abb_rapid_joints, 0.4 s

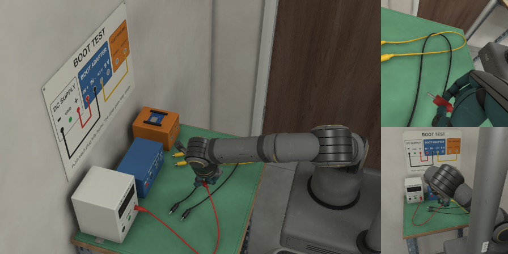R joints -84 45 -71 105 24 72 139, 417 130 51, 34 11 -93, -59 -75 -30, 1, tips 14 30 89, 15 48 91, 5 38 52. Torso joints 482. Base. Camera 159 953 1061, 25 -70 -67, -95 -32 -1
MoveAbsJ [-84.3,44.7,-71.2,104.7,23.8,71.8,139.2], vmax, fine, tool0;
g_MoveTo 0.7;
Set_thumb [14.4,29.6,89.1];
Set_index [15.5,47.9,90.6];
Set_middle [5.4,37.9,52.2];
Set_torso [481.8];
Set_base [0.0,0.0,0.0];

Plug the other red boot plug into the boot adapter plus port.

MoveAbsJ [-72.7,40.5,-60.7,100.4,26.0,55.9,112.1], vmax, fine, tool0;
g_MoveTo 0.0;
Set_thumb [18.1,50.1,76.6];
Set_index [20.3,28.8,76.9];
Set_middle [5.4,38.0,52.1];
